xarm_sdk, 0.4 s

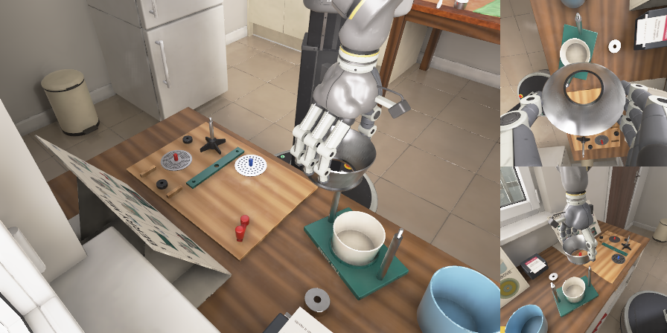R 647 25 1024, 0 0 -100, 76 -65 0, 131, tips 0 -80 176, 30 68 178, 0 74 177, -30 68 178. Base. Camera 1193 -23 1461, -72 -16 -68, -22 98 -1
arm.set_servo_cartesian([647.3, 25.1, 1023.8, 179.9, 0.0, 49.4])
arm.set_gripper_position(731)
arm.move_thumb(0.0, -80.1, 175.7)
arm.move_index(30.3, 67.8, 177.9)
arm.move_middle(0.0, 74.2, 177.3)
arm.move_ring(-30.3, 68.0, 178.3)
base.move(0.0, 0.0, 0.0)

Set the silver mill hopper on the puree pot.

arm.set_servo_cartesian([664.1, 94.2, 1021.2, 180.0, -0.1, 49.5])
arm.set_gripper_position(647)
arm.move_thumb(0.0, -62.9, 178.6)
arm.move_index(30.3, 60.2, 178.4)
arm.move_middle(0.0, 61.5, 179.4)
arm.move_ring(-30.3, 60.5, 178.5)
base.move(-0.1, 0.0, 0.0)
